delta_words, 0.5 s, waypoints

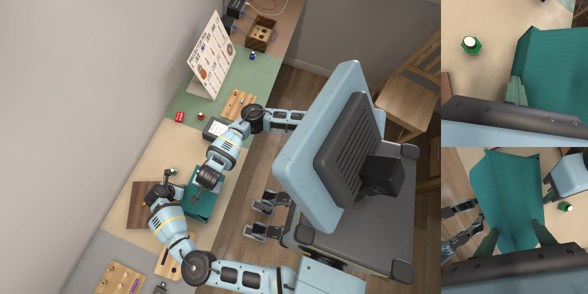R -35 925 180, -7 100 2, -93 -7 37, 71. L -147 1021 203, 38 86 35, 90 -26 -34, 0. Base. Camera 1098, 3 93 37, 100 -3 0

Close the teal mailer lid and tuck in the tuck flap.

R right 1 down 52 near 1 tipaway 2 tipleft 6 close 1 L right 1 down 1 tipaway 0 B500500500
